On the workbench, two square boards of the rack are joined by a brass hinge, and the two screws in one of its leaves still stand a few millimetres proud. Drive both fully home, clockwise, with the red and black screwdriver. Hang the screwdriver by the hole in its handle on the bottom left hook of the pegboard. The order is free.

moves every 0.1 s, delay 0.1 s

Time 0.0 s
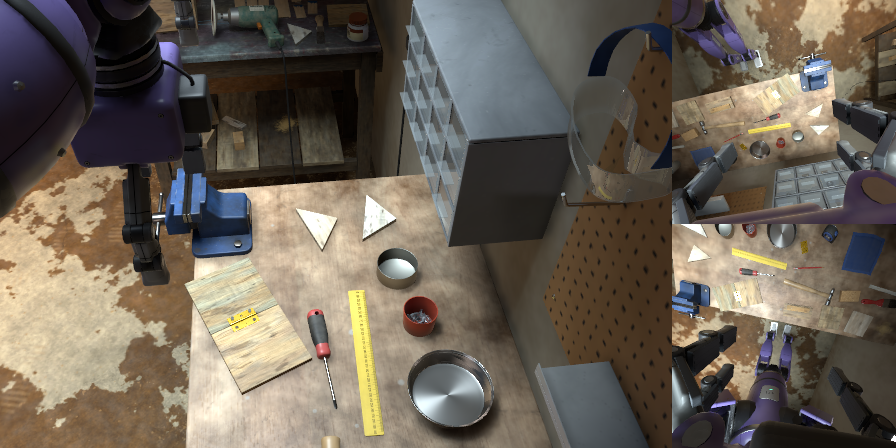C547 R458608352500600500512500401128e422566279 L451605442500600500488500599128e378583455

hold
R498497500e520515497 L498496500500500499500
R498492499499501499500e543537497 L496489500e495492498
R499487499500500499500e548546505 L498487499e496489496
R503493500e530533508 L504495499
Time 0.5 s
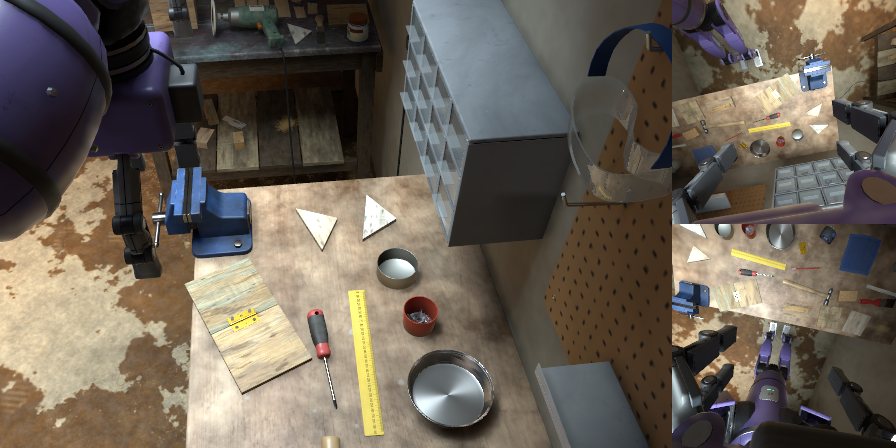C547 R457604352502600499511499401128e431573278 L449601443502600500488500599128e377581455

R506504500500500502500e514517505 L506505501500500502500
hold
hold
L498499500
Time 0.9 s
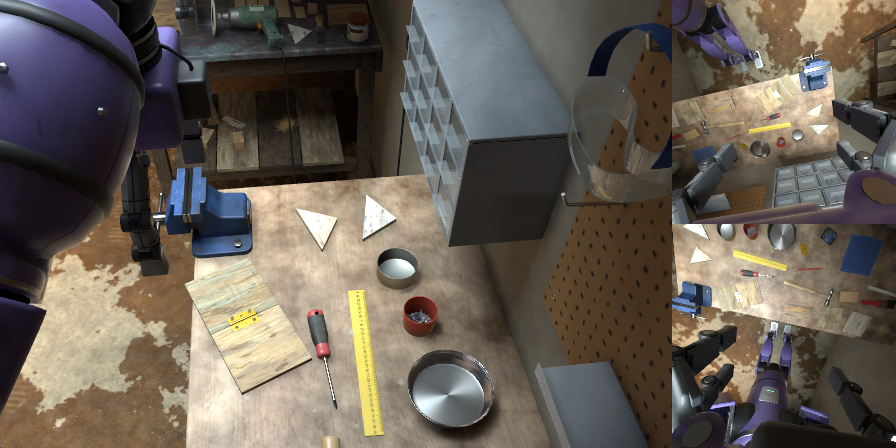C547 R459604353500600500512500401128e439582280 L452602443500600500488500599128e377579453

hold
hold
hold
R501501500
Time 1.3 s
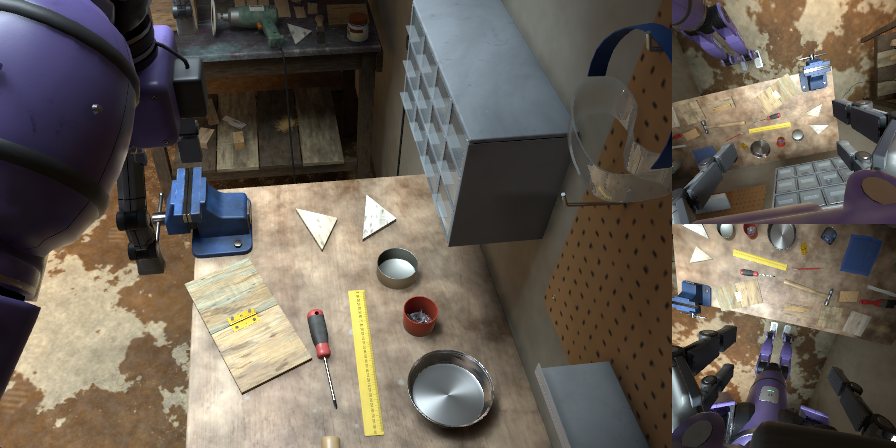C547 R458604353500600500512500401128e439582281 L451601442500600500488500599128e377579453

hold
hold
hold
L501500499501501500500
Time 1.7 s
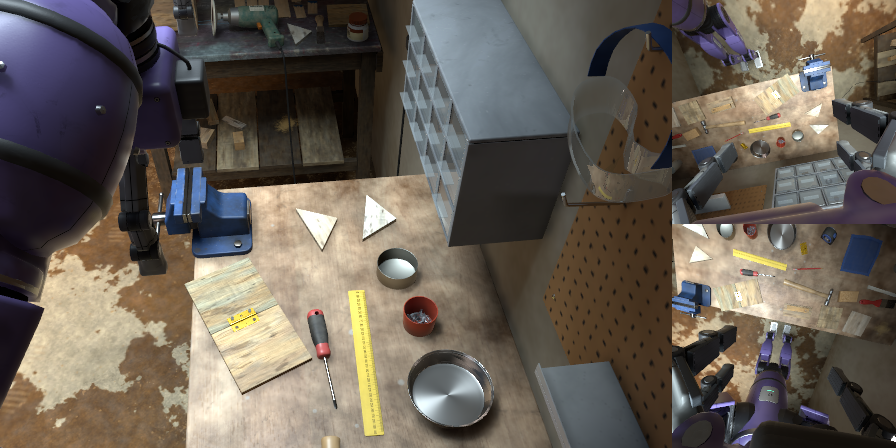C547 R458604353500600500512500401128e439582280 L451601443500600500488500599128e377579453

L504502499501502500500e505503501
L507504498502503500500e507503500
L510507497503505501500e510502498
L512509495504507501500e513502497
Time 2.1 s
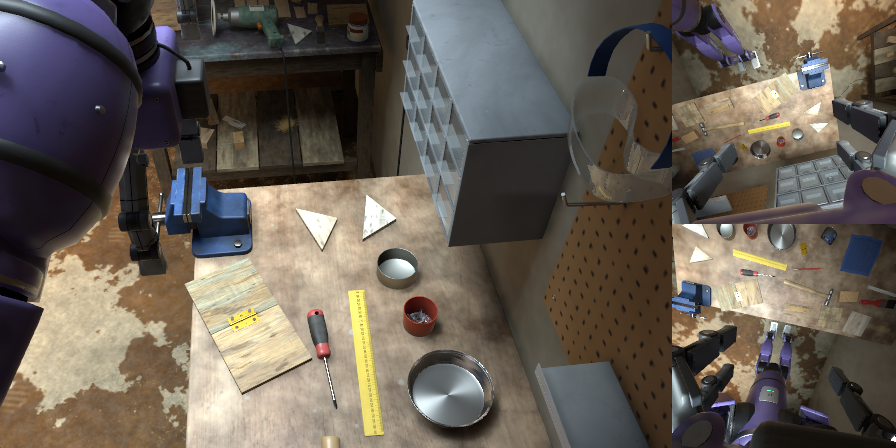C547 R459604353500600500512500401128e439582280 L453603442500600502492498600128e379579453

L514509494504509501500e514503497
L516512494504510501500e518506498
L519515493504511502500e520507497
L522519491505513502500e523509497
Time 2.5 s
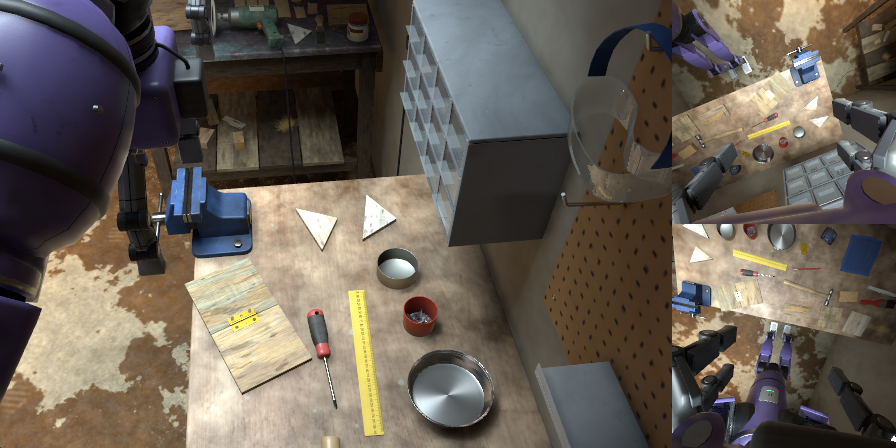C547 R458604352500600500512500401128e439582280 L460607439498600509506491599128e385581452

L524521490505514502500e523511497
Re502502500 L524525489505515502500e526515497
L525526487504517502500e526517497
L525528486503518503500e526519496
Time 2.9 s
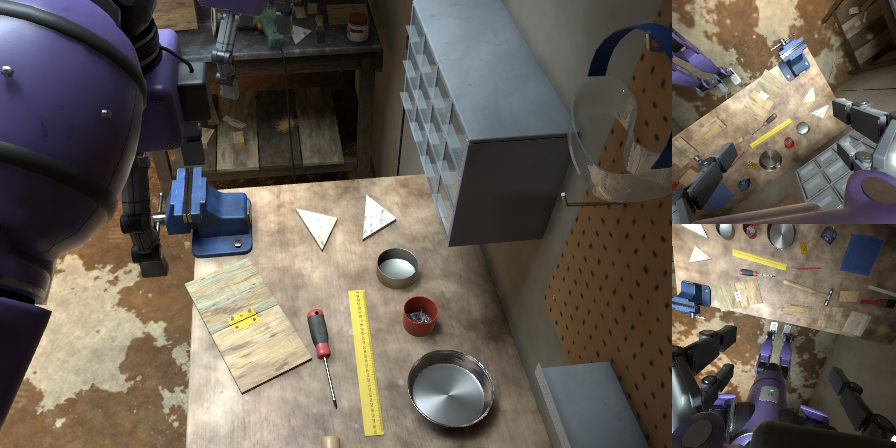C547 R459604352500600500512500401128e440583281 L471617435497599517529485594128e397586450

L525536486502518503500e529525497
L526539485501519503500e528530499
L526540485501520503500e526532499
L523544485500520503500e526537499
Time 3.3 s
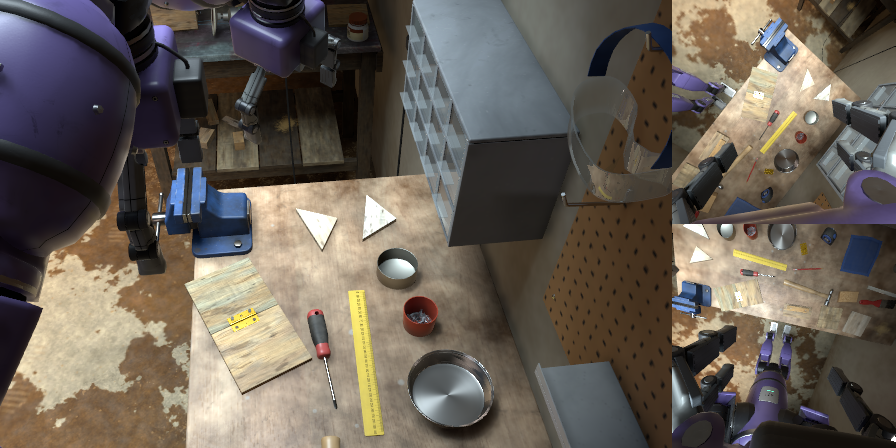C547 R458604353500600500512500401128e439582280 L482633428498598520556484581128e408597449

L521543484498519502500e522539500
L518545485497518502500e519541500
L516549486496518502500e518546501
L515548488495517501500e513547502
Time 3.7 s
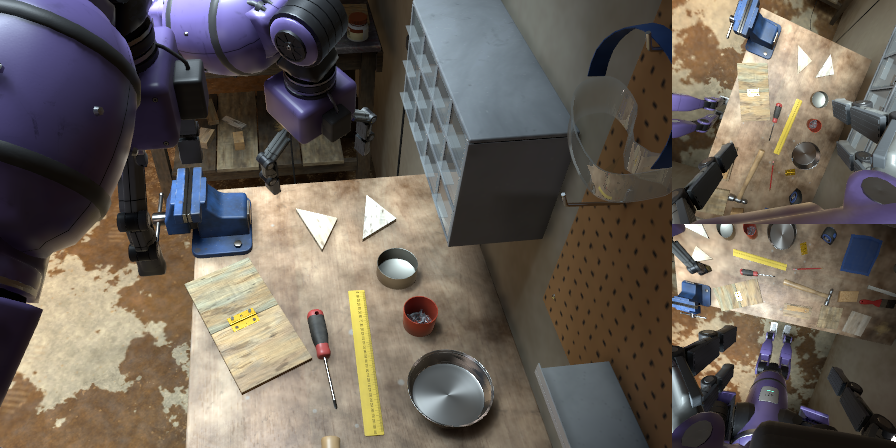C547 R458604352500600500512500401128e439582280 L491653422499598518578489562128e419614448

L512549489495515501500e510549502
L509547491494514501500e506549501
L505546494494513500500e502550501
L503544496494511500500e498548502
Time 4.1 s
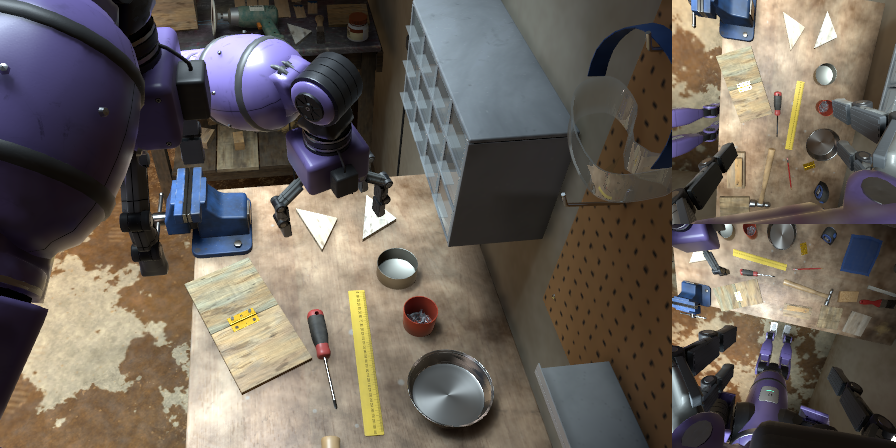C547 R459604352500600500512500401128e439582280 L496674417501600510590495542128e424636449

L501545498493510500500e496548501
L500544501493508500500e493547501
L498539504494506499500e489543501
L495538506495505499500e488541500
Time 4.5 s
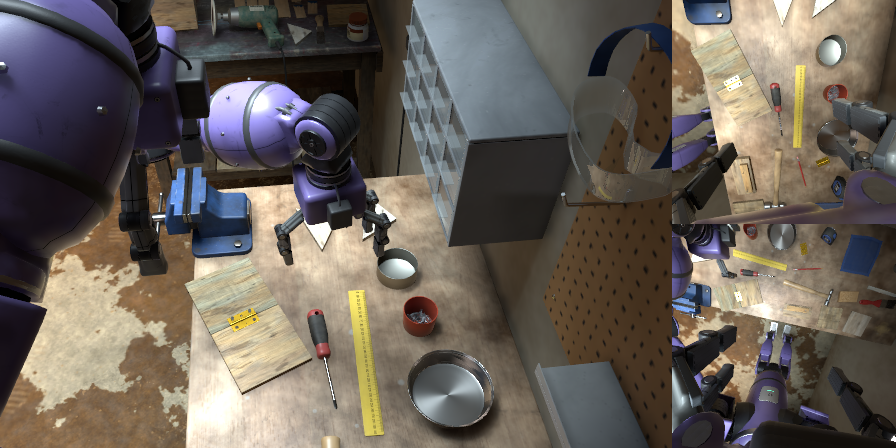C547 R459604353500600500512500401128e439582280 L496693417502600499596498529128e422657449

L494536507495504499500e487537499
L493533508496503500500e486533499
L493530509496503500500e486530499
L493527509497502500500e486527499
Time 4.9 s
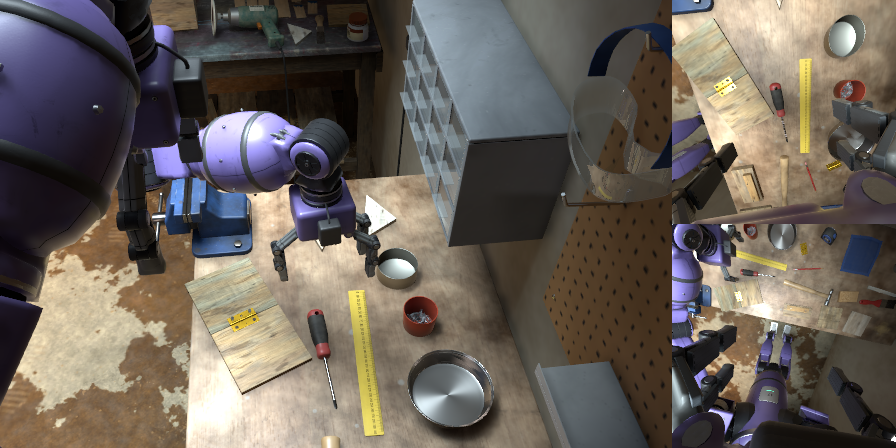C547 R458604353500600500512500401128e439582280 L493709420502600492597500523128e417673449

L493523508498501499500e487522499
L493518507498500499500e488518500
L493515506498500500500e491514499
L495512505e493511499
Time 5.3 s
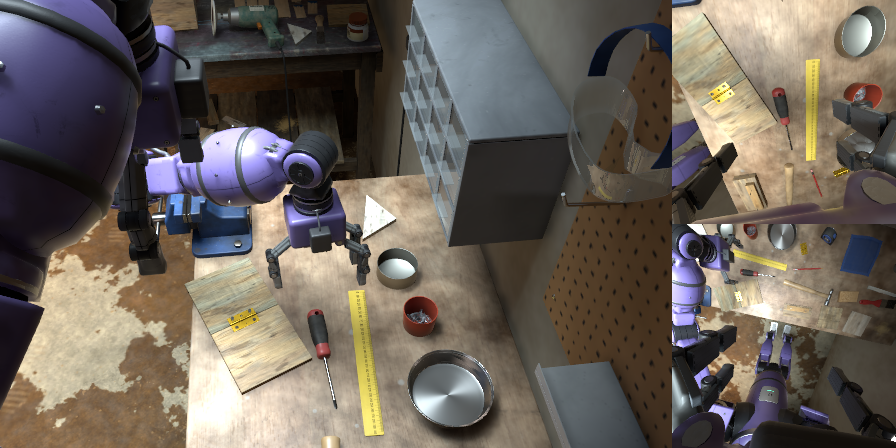C547 R458604353500600500512500401128e439582280 L490718424503599487598500522128e411683449

L498507504e496506500
L499504501500500500500
hold
L500499500
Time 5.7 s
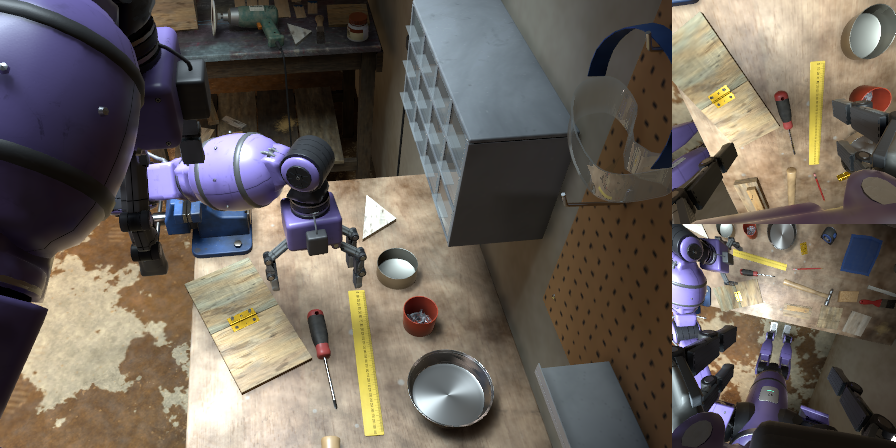C547 R459604353500600500512500401128e439582281 L489721425503599486598500522128e409687449

hold
hold
L500510500500500500462e497499503
L500520500e495498505
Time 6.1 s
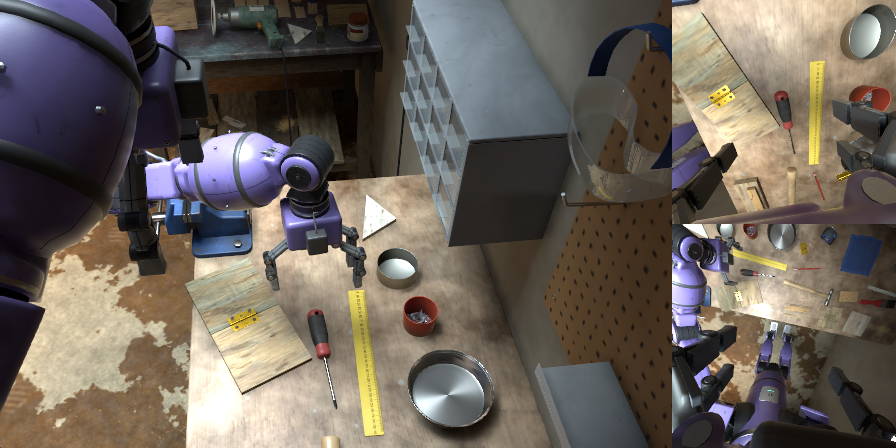C547 R458604353500600500512500401128e439582281 L489722425503599487598500522128e409687449

L500524500e494503503
L500522500
L499518500
L500510501
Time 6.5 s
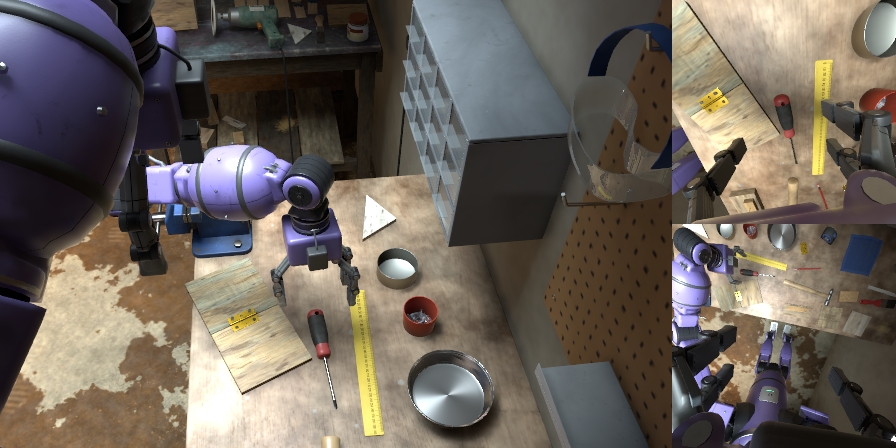C547 R459604353500600500512500401128e439582281 L489732425503599486598500522099e407688450

L500505500
hold
hold
hold
hold
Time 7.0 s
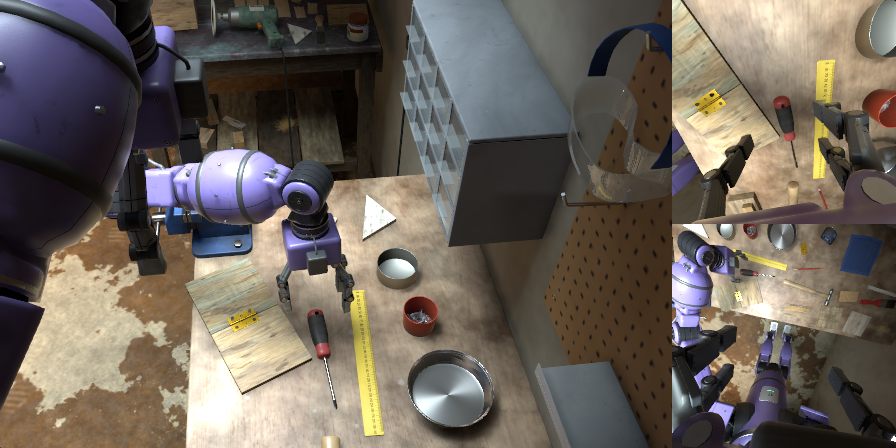C547 R458604353500600500512500401128e439582281 L489734425503599487598500522090e406689449

L500505500500500500460
L501511500500500500460
L501517499500500500460
L501520499
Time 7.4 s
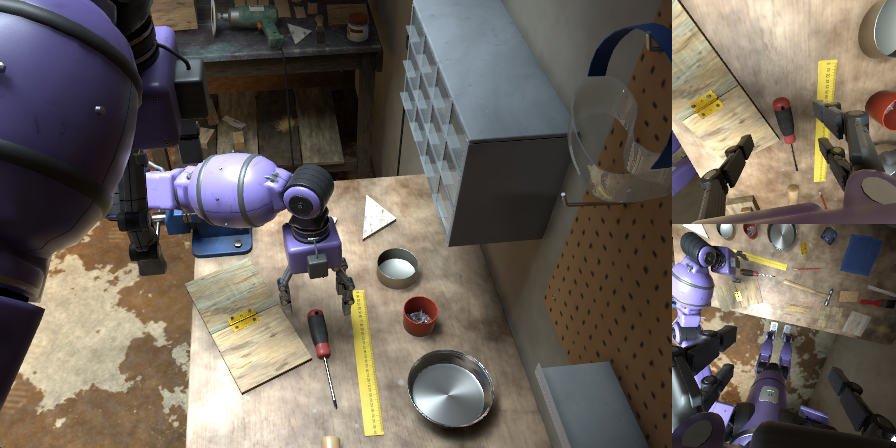C547 R458604353500600500512500401128e439582280 L489737425503599487598500522089e406690449

L500522499500499500460
L500521499
L500519500
L500517500
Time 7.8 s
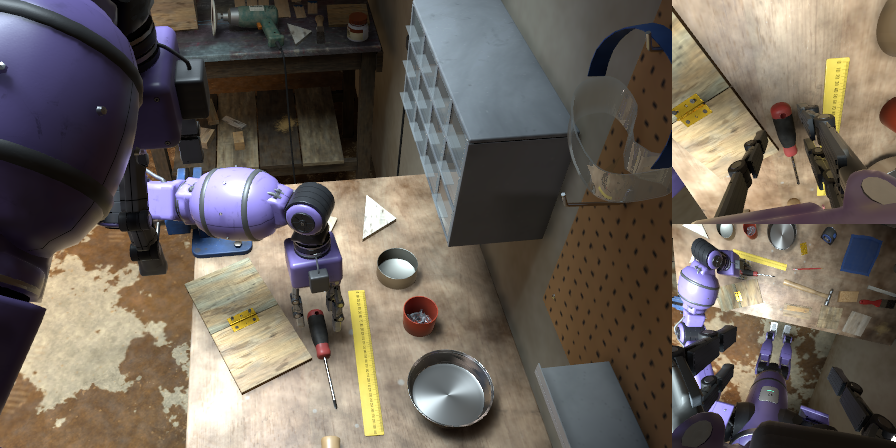C547 R458604353500600500512500401128e439582281 L489746425503599487597500523050e405693447

L500514500
L500511500
L500508500
L500506500
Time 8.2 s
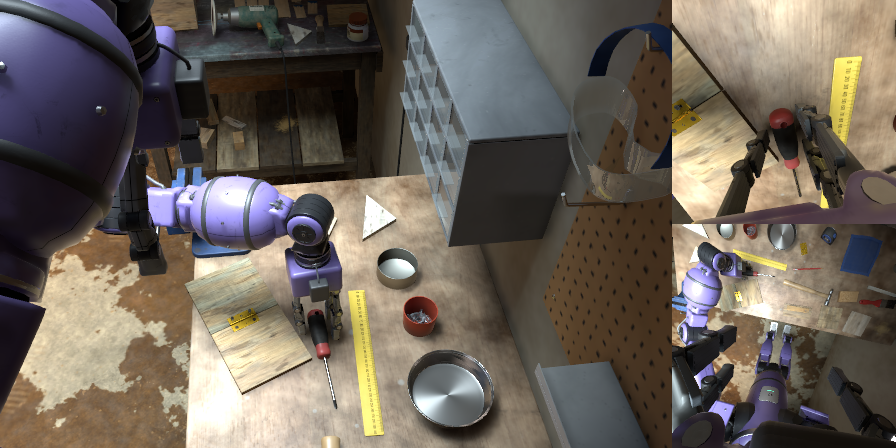C547 R458604353500600500512500401128e439582281 L489752425503599487597500523045e404695446

L500504500
hold
hold
L500501500500500500460
L500501500500500500460
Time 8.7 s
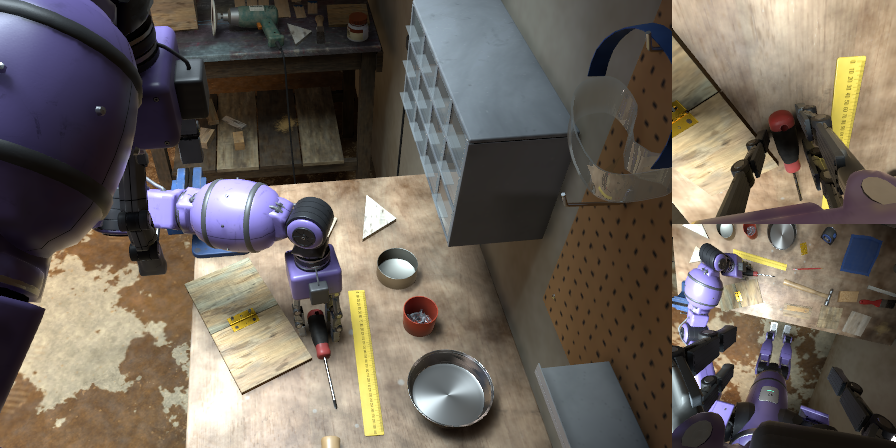C547 R458604353500600500512500401128e439582281 L489754425503599487597500523045e404696445

L500500500500500500460
L500500500499500500460
L500500500499500500468
hold
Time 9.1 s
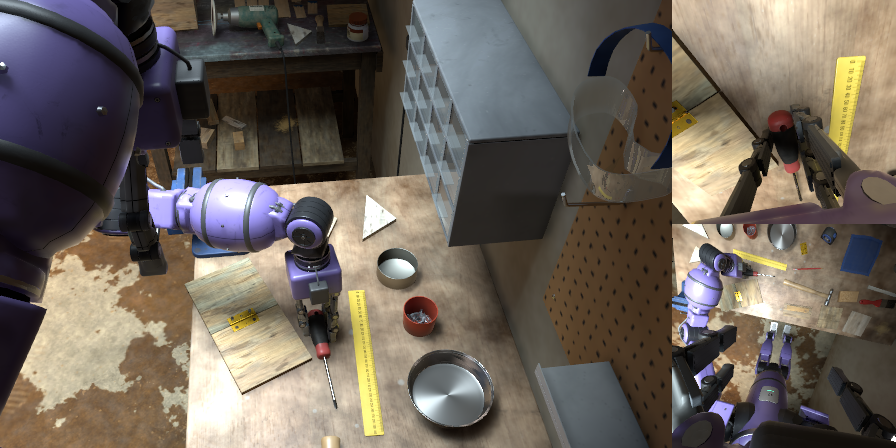C547 R458604353500600500512500401128e439582281 L489754425504599486597500523032e404696445

hold
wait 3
L500495500
L500488500
L500482500500500500500
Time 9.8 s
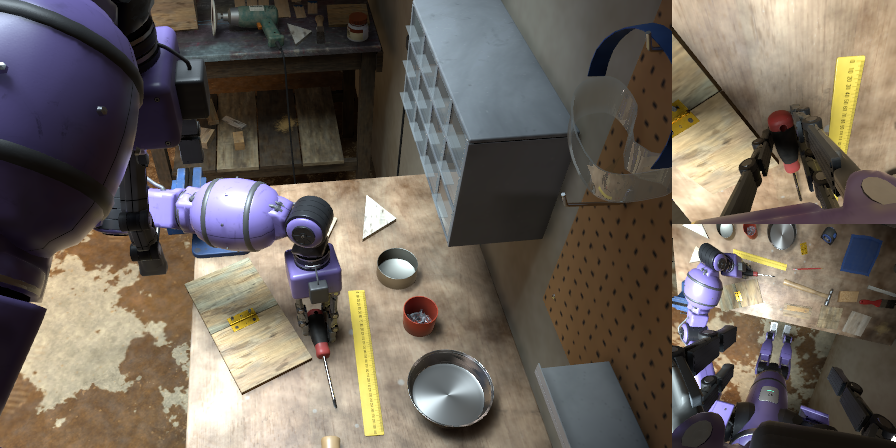C547 R459604353500600500512500401128e439582281 L489752424503599486597500523031e404696446

L499480500501502501500
L497480501505508501500
L494478501510516501500
L490473502515524501500
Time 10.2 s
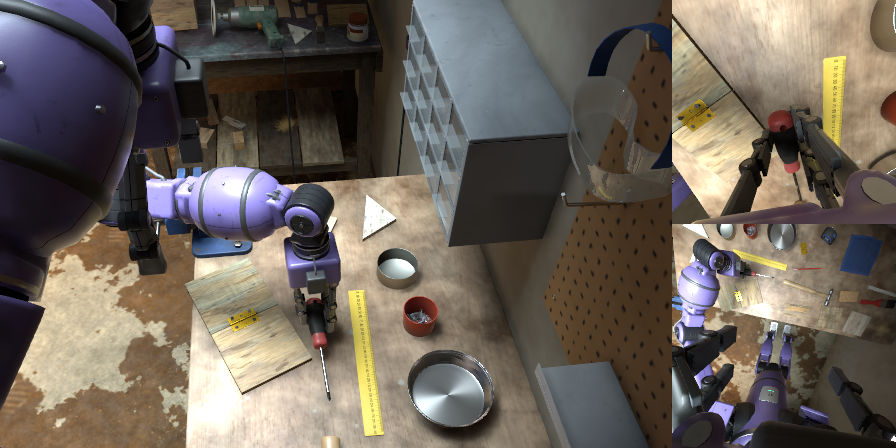C547 R458604353500600500512500401128e439582281 L488743425502600492599499514031e405692447

L486468503518530500500
L483468503520532497500e496476519
L481469503519532495500e490470525
L480471503518531493500e483471527
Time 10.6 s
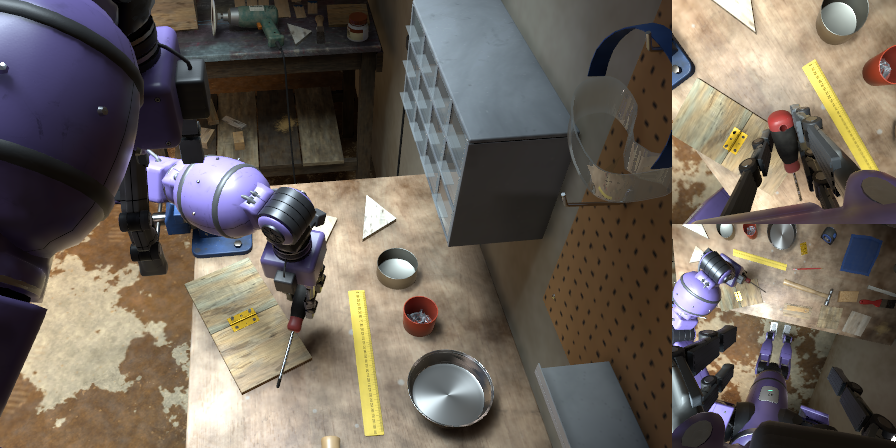C547 R459604352500600500512500401128e439582281 L482730426508598519595499469031e405683454

L480472503516531491500
L478476503515531489500
L478477503514532487500
L477480503512532485500e448477529
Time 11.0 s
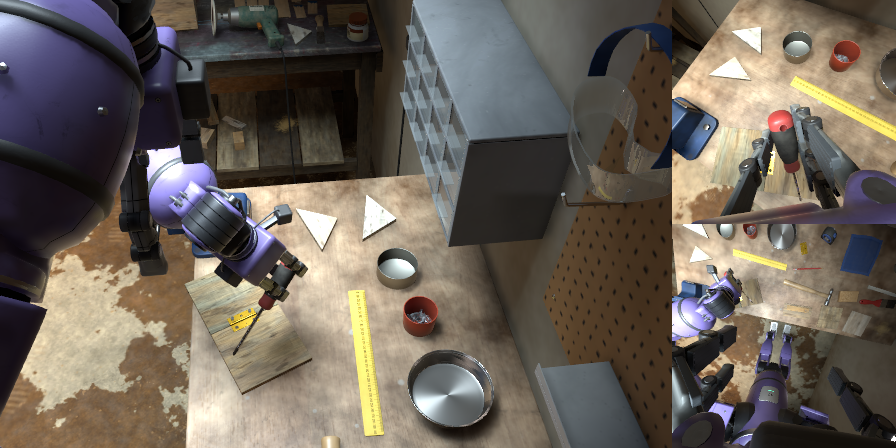C547 R459604352500600500512500401128e439582281 L473718427536587533569499428031e395672466

L476482502510531484500e438471528
L475484502508531482500
L476486502506530481500
L476492501504525483500
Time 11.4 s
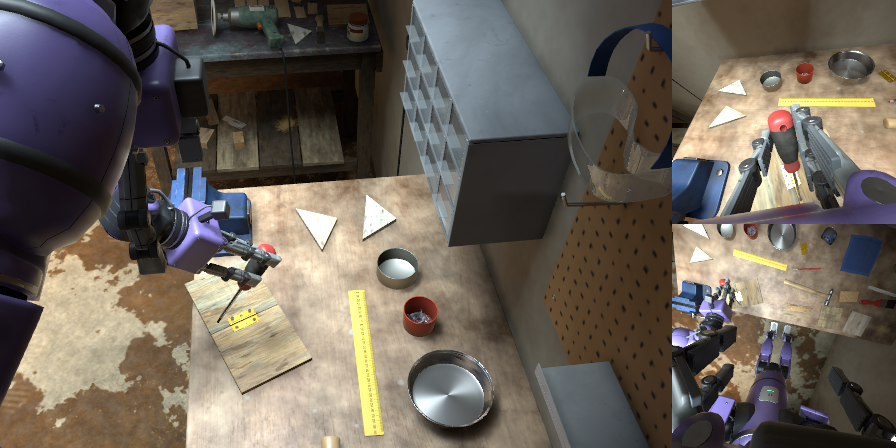C547 R458604353500600500512500401128e439582280 L462710428571568520528499404031e368657477

L479493500502519484500
L480496501501515485500
L480499501500513486500
L481500501499511486500
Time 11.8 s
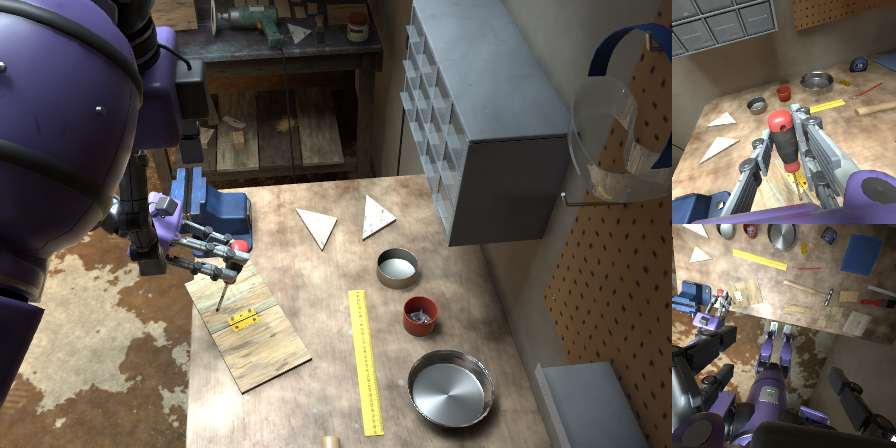C547 R459604352500600500512500401128e439582281 L452708428588548499500499400031e349635479

L480500501499511486500
L479502501498511486500e484501498
L479503501498511486500e476513500
L481503501498509488500e478517500
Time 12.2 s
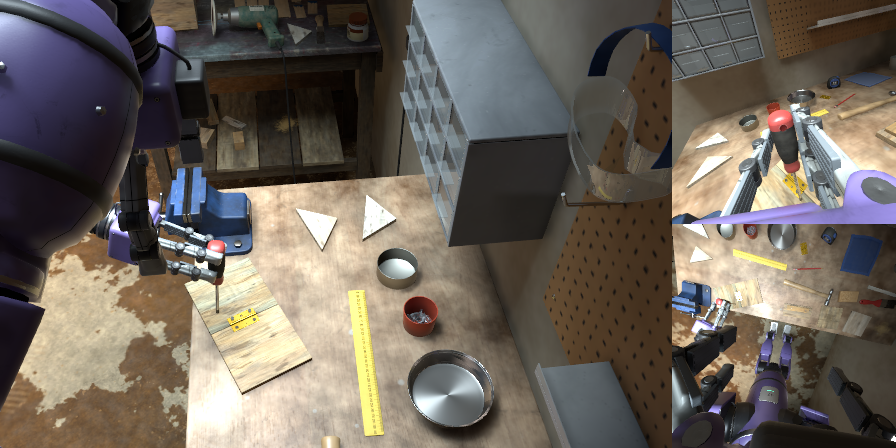C547 R459604352500600500512500401128e439582281 L443709428594529483482499402031e343629477

L486502500498506491500e485514500
L493501500499503495500e493508500
L497501500500502498500e497502500
hold
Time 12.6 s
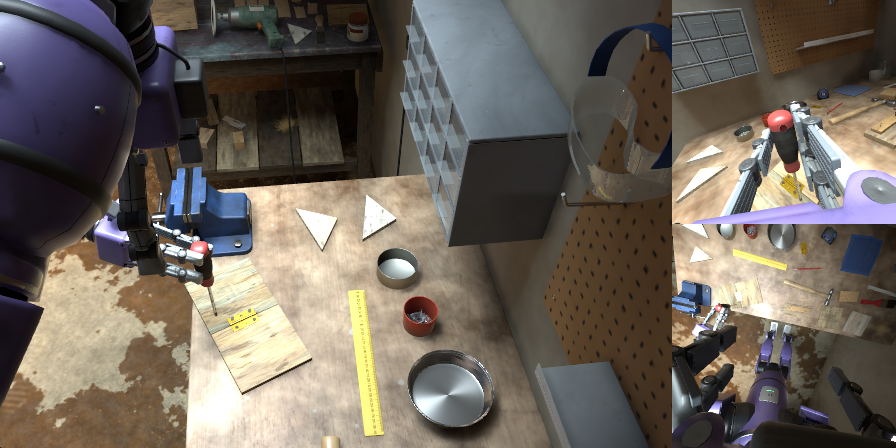C547 R458604353500600500512500401128e439582280 L438710428595518475475499403031e336635478

hold
hold
L504501500
L509503501
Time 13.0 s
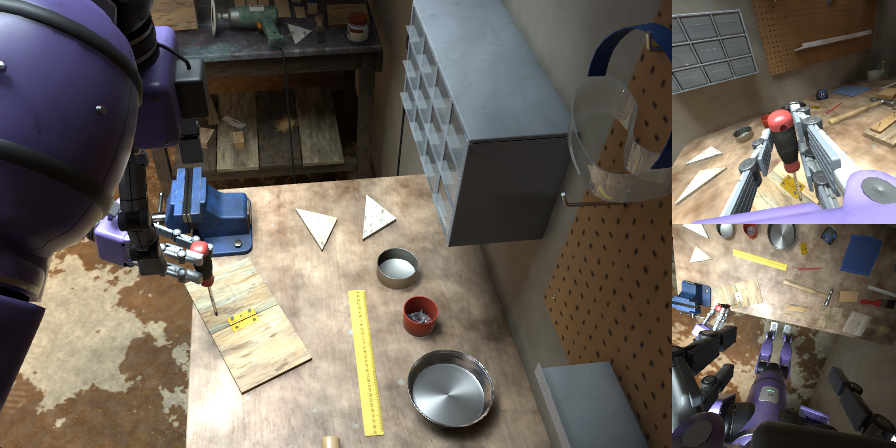C547 R458604353500600500512500401128e439582281 L438710428595517474474500403031e335635477

L513503502
L513503503
L510503503
L507502502
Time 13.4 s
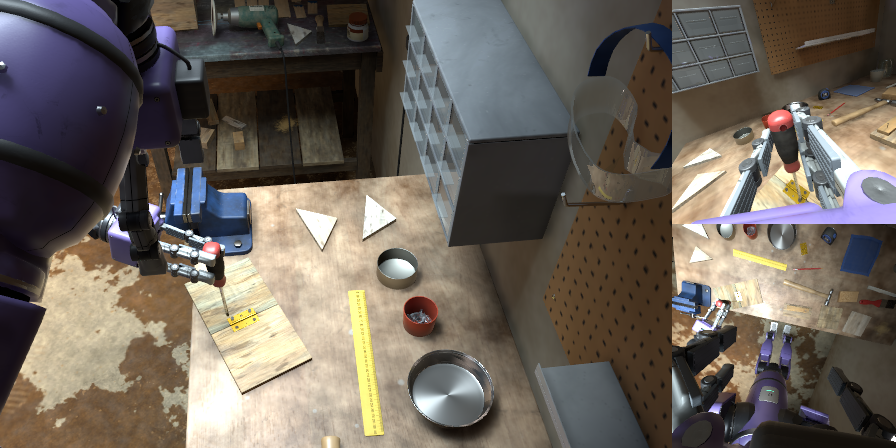C547 R459604353500600500512500401128e439582280 L443711429595517474474500403031e334641478

L504503500
L501503500
L499504500
L499504500500500501500
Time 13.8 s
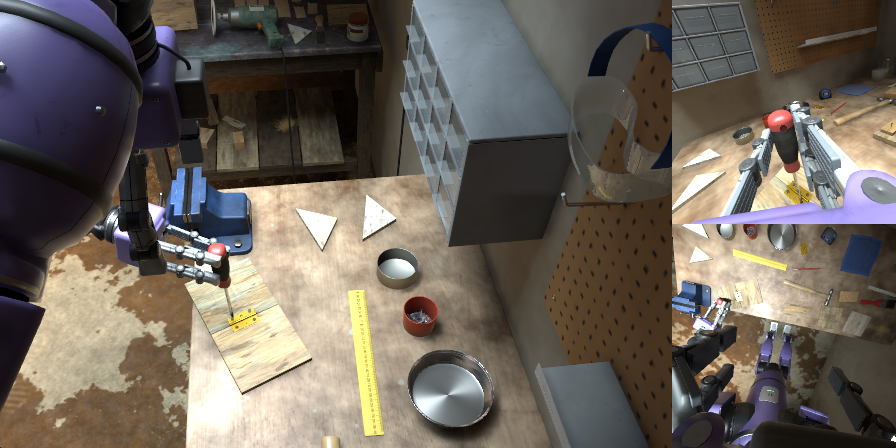C547 R458604353500600500512500401128e439582280 L445712430595517474474500403031e333644478

L500504500
L500504500501500501500
hold
L499505501
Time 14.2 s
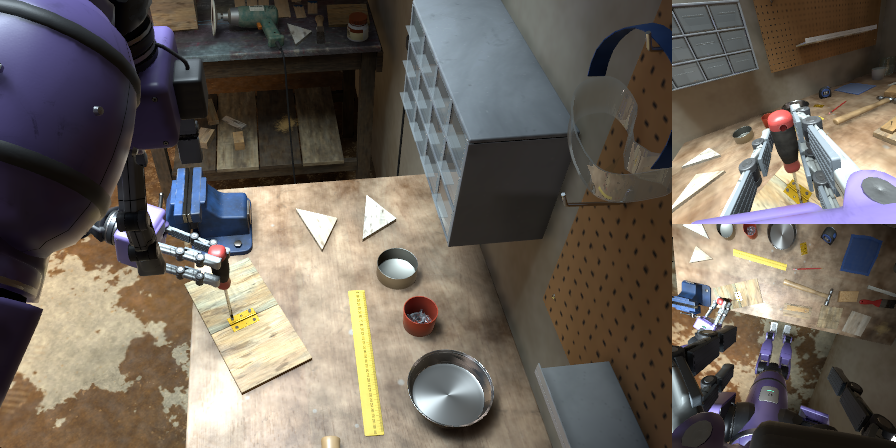C547 R458604352500600500512500401128e439582281 L445713429595518474474500403031e333645478

L499505502500500502500
hold
hold
L501504502500511501500e517482503
